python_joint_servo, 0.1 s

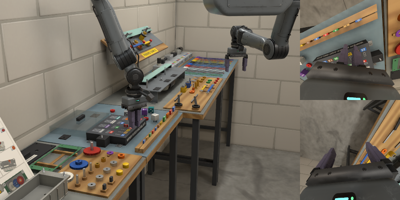R joints 13 0 -4 88 3 -101 2, 504 -218 176, 0 0 -100, 0 100 0, 94. L joints -1 87 -93 113 5 -27 114, 16 448 75, 0 0 -100, -44 90 0, 17. Torso joints 678. Base. Camera -1393 677 610, 94 -20 -29, -21 -98 0
right.servo_j([0.219, -0.008, -0.074, 1.543, 0.046, -1.763, 0.029])
right.gripper.move(0.094)
left.servo_j([-0.020, 1.513, -1.630, 1.980, 0.085, -0.466, 1.996])
left.gripper.move(0.017)
torso.move(0.678)
base.move(0.000, 0.000, 0.000)

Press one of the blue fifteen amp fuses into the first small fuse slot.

left.servo_j([0.017, 1.441, -1.843, 1.955, 0.286, -0.502, 1.473])
